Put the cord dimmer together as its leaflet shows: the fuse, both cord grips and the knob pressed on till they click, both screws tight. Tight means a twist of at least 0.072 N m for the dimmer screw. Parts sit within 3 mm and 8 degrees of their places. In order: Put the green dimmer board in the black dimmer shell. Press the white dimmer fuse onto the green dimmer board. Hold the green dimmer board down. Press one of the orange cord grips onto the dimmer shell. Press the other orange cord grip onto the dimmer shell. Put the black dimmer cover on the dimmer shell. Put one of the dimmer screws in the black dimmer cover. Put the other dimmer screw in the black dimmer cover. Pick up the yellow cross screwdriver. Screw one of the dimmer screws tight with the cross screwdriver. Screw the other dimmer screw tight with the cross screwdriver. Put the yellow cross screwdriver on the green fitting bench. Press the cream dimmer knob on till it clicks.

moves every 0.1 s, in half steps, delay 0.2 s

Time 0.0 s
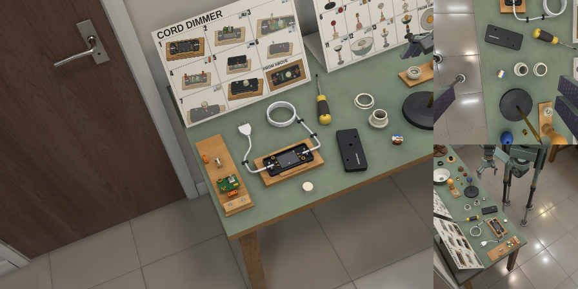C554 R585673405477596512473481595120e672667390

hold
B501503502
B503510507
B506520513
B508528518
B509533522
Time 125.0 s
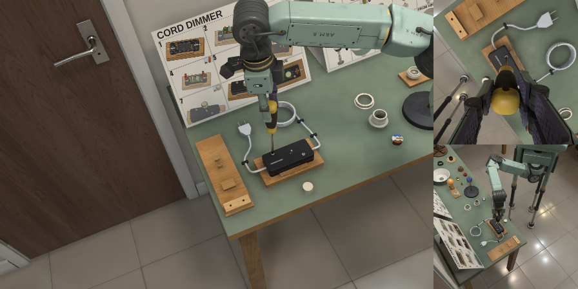C554 R501683404506600496538501592031e585640392

R503506505500618500500e519512506
R505506504500620500500e522510504
R504506502502620499500e522510504
R503506501502620499500e519510504
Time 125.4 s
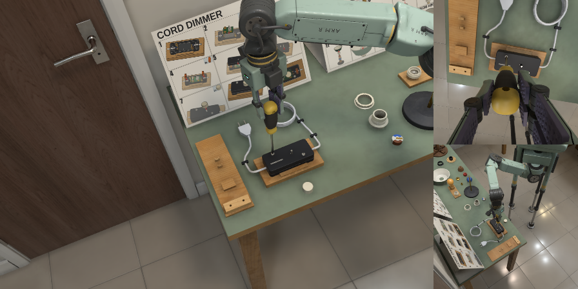C554 R502683405500600492598501521031e588641393

R504506499502620499500e523508501
R504506499500618500500e521510502
R504506499500618500500e520504501
R503506498500614500500e514502500
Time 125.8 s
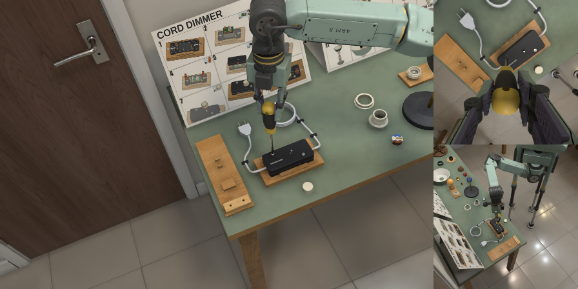C554 R503683404495600495585501447031e593643394

R502506499500600500500e510506500
R502506499499576498500
R500506500499544498500
hold
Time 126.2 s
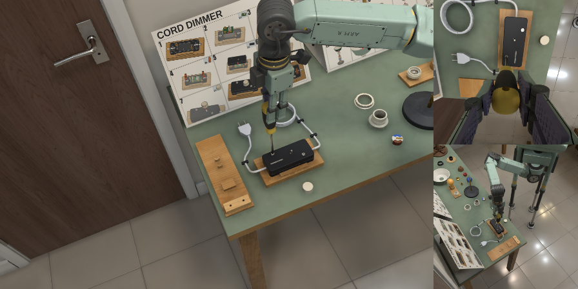C554 R503683404492600499529501404031e595643393

hold
hold
R501498502500502500500e499508506
R501492502500498500500e496514508
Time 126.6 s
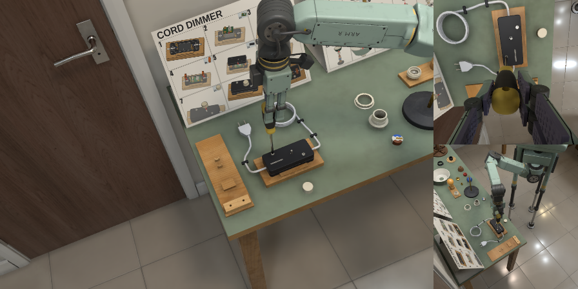C554 R503683404493600499523501403031e595642393

R501492502500472500500e491520511
R498496501500442500500
R497500502500414500500
R497500502500396500500
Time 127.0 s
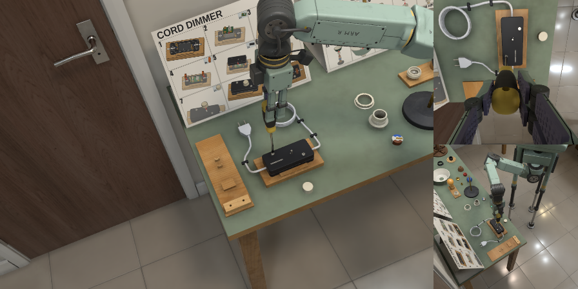C554 R503682404493600498543501410031e594646395

R498500504502386499500
R495500503500384500500e474518508
R494500502500384500500e480494499
R496500501500384500500
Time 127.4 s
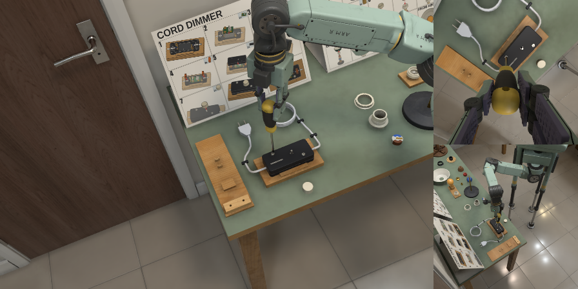C554 R503682405497600493595501470031e589652398

R496498498501386502500e485486496
R496500498500386500500
R496498498500382500500e487488495
R495500496500384500500e488492496
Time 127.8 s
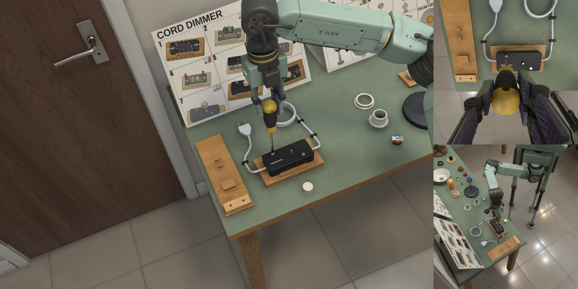C554 R502682404504600494579501562031e585650397

R498500497500384500500e492492496
R499500496500384500500e498492497
R499498496500386500500
R501498494500386500500e506496498
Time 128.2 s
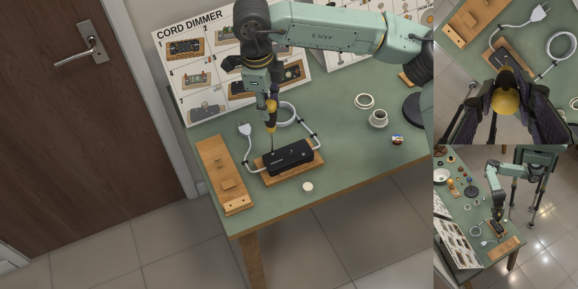C554 R501682404507600499504500600031e583648396

R501500494498384501500e508492497
R502500496500386500500
R503500498500386500500e514500500
R503500498499384498500
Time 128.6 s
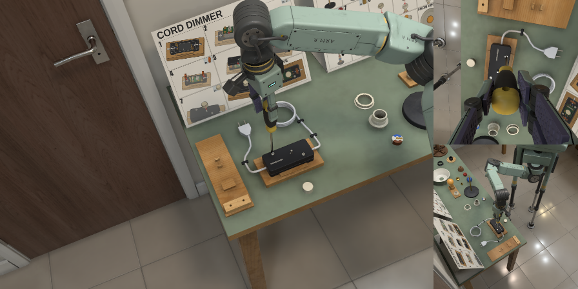C554 R501682403506600505434500575031e584648396

R506498498499384498500e515512504
R504500499500386500500e522502500
R504500499500402500500
R504500499500426500500
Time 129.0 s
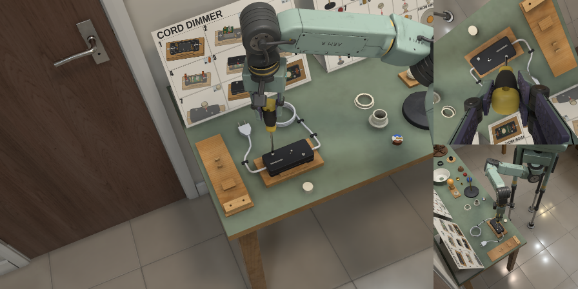C554 R502682403501600508400501499031e588649397

R501506502500458500500
R498510501499490498500
R499510498499528498500
R499508498500558500500e497478492
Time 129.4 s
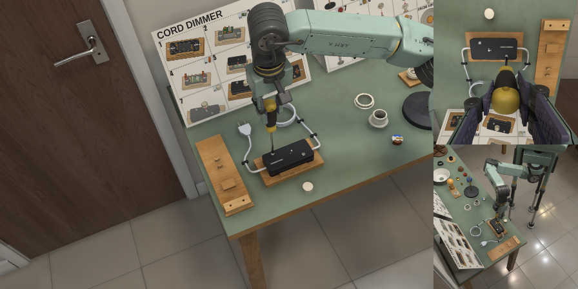C554 R503683402499600507405501468031e589652398

R497508499500588500500
R496506501499608498500
R494506502499616498500
R495506503500618500500e485484493
